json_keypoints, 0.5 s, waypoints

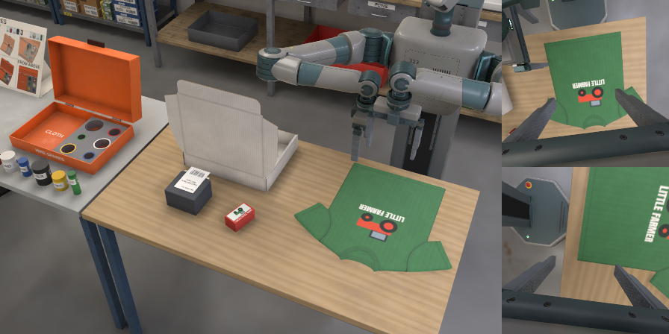R 412 -139 908, 0 0 -100, 100 0 0, 127. L 569 -8 1059, 0 0 -100, 0 100 0, 128. Base. Camera 1947 244 2183, -66 -36 -66, -45 89 -3
{"right": {"points": [412.2, -139.0, 1028.4, 338.5, -139.1, 908.4, 485.8, -139.0, 908.4]}, "left": {"points": [569.3, -8.4, 1179.4, 569.0, 65.8, 1059.5, 569.2, -82.2, 1059.3]}, "base": [0.0, 0.0, 0.000]}

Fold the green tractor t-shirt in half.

{"right": {"points": [412.6, -138.8, 1020.6, 347.9, -138.7, 900.8, 476.8, -138.6, 900.5]}, "left": {"points": [540.1, 20.4, 1143.9, 521.3, 82.6, 1024.1, 558.4, -40.9, 1023.6]}, "base": [0.0, -0.1, 0.000]}
